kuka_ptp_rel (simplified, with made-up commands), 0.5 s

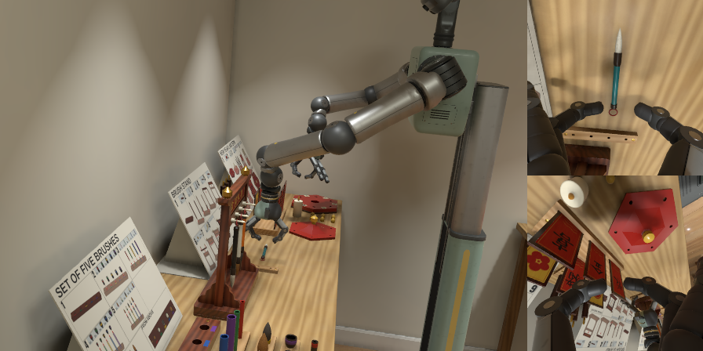R joints 44 57 -63 106 -63 -15 -25, 482 -217 196, 14 35 -93, -87 49 5, 20, tips 0 -20 129, 23 103 129, 0 18 131, -23 103 129. L joints 54 20 -79 55 -67 -26 119, 560 161 54, 0 0 -100, -100 -5 0, 38, tips 0 34 131, 23 -103 129, 0 -22 131, -23 -103 129. Torso joints 927. Base. Camera 343 1899 743, 13 -96 -25, -98 -16 9

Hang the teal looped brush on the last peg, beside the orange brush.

R: GRIP(20.2)
L: PTP_REL {A1 0.02, A2 -0.08, A3 0.01, A4 -0.09, A5 0.00, A6 0.01, A7 -0.01}
L: GRIP(23.6)
L: SET_thumb({thumb_x 0.0, thumb_y -7.4, thumb_z 0.3})
L: SET_middle({middle_x 0.0, middle_y 2.7, middle_z -0.9})
